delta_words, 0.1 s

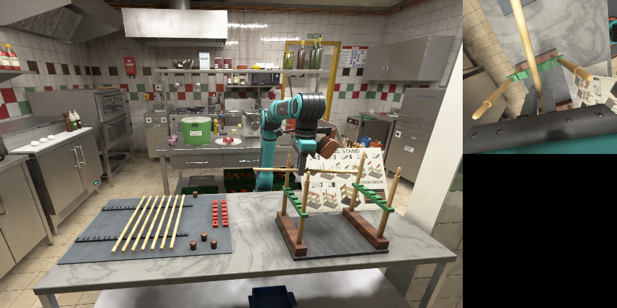R 241 305 669, -1 100 0, 5 0 100, 11. Base. Camera 589, 0 34 94, 100 0 0

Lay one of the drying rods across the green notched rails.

R right 70 down 19 near 24 ccw 6 close 4
